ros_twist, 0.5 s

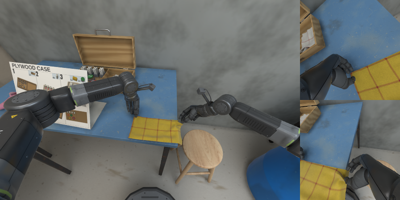R 478 -175 24, -27 66 -70, 88 -13 -46, 19, tips 15 30 124, 24 63 126, 6 64 125, -10 40 66, -22 39 60. L 514 75 29, -46 -2 -89, -89 -3 46, 17, tips 15 -31 124, 21 -63 125, 4 -62 125, -13 -63 122, -28 -65 109. Base. Head 0 42. Camera 115 -1 561, 69 0 -73, 0 -100 0

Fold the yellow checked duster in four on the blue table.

right_twist: {linear: {x: -0.003, y: -0.048, z: 0.021}, angular: {x: 0.05, y: -0.45, z: 0.14}}
right_gripper: {position: 0.019}
right_thumb: {thumb_x: 0.000, thumb_y: 0.000, thumb_z: 0.000}
right_index: {index_x: 0.000, index_y: 0.000, index_z: 0.000}
right_middle: {middle_x: 0.000, middle_y: 0.000, middle_z: 0.000}
right_ring: {ring_x: 0.000, ring_y: 0.000, ring_z: 0.000}
right_little: {little_x: 0.000, little_y: 0.000, little_z: 0.000}
left_twist: {linear: {x: 0.017, y: 0.065, z: 0.078}, angular: {x: 0.02, y: -0.21, z: 0.02}}
left_gripper: {position: 0.017}
left_thumb: {thumb_x: 0.000, thumb_y: 0.000, thumb_z: 0.000}
left_index: {index_x: 0.000, index_y: 0.000, index_z: 0.000}
left_middle: {middle_x: 0.000, middle_y: 0.000, middle_z: 0.000}
left_ring: {ring_x: 0.000, ring_y: 0.000, ring_z: 0.000}
left_little: {little_x: 0.000, little_y: 0.000, little_z: 0.000}
cmd_vel: {linear: {x: 0.000, y: 0.000}, angular: {z: 0.000}}
head: {pan: 0.00, tilt: 0.00}
